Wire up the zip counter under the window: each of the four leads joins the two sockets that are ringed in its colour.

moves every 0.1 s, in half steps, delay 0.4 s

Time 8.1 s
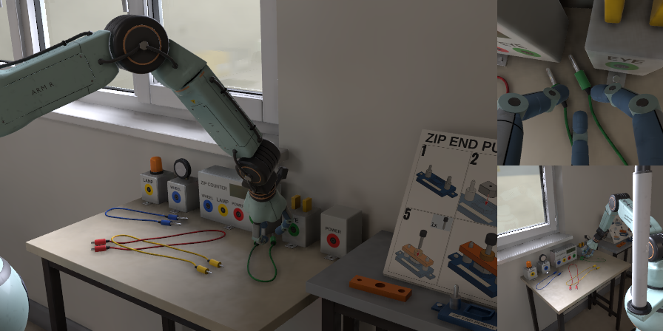C517 R504649603507584554551544426028t500478647i519511647m481511647e447532545

hold
hold
R500500502
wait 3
R507510520500498500500
R510520539500496498500
R506524530
R503520510
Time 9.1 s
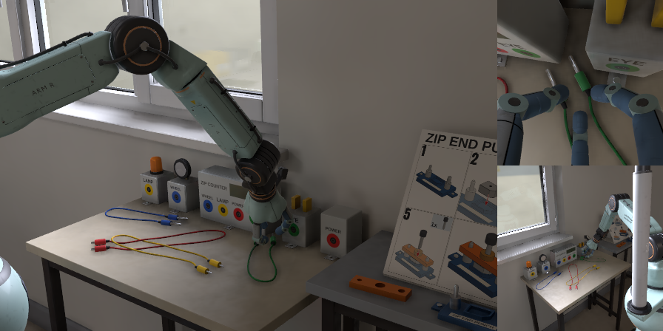C517 R504649604507584555551544426028t500478647i519511647m481511647e447533545

R502522500
R502524500
R500522500m499501500
R500522500t500506500i496497500m502500502
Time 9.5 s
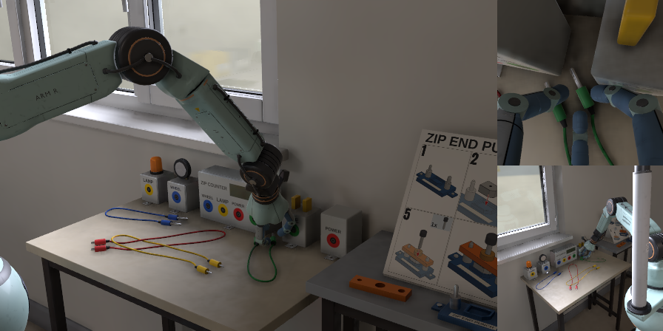C517 R505653609507584555553543427028t500478647i518511647m481511647e447538548

R500520502
Rt500506500i495497500
Rt500506500i499500500m493507505
Rt500506499
